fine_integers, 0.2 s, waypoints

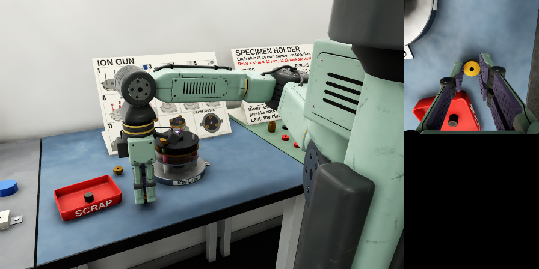R 555 231 30, 0 0 -100, -100 4 0, 22. Base. Camera -15 299 418, 86 -31 -40, -34 -94 1
55475,23073,3048,21738,-22680,64,2234,0,0,0

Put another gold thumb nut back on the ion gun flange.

55730,22673,10308,26951,-16192,73,1818,-7,-11,-1
